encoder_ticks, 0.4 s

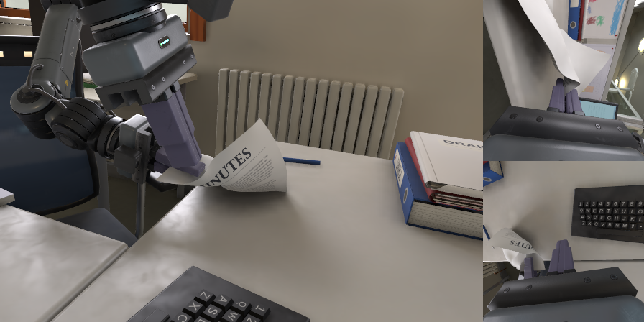R joints 15 28 -17 96 -75 -53 -77, 490 -209 161, 31 20 -93, -7 -97 -23, 0. L joints 8 -4 -77 49 64 -7 -63, 446 -33 62, 97 -7 -23, 22 -18 96, 6. Torso joints 530. Base. Camera 608 -538 291, -16 92 -36, 98 20 7
2216,2362,1856,3145,1196,1448,1168,0,2145,2004,1169,2601,2777,1969,1328,6,530,0,0,2048

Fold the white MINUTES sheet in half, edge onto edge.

2216,2362,1856,3145,1195,1449,1169,0,2144,1959,1215,2520,2695,1979,1436,4,530,0,0,2048
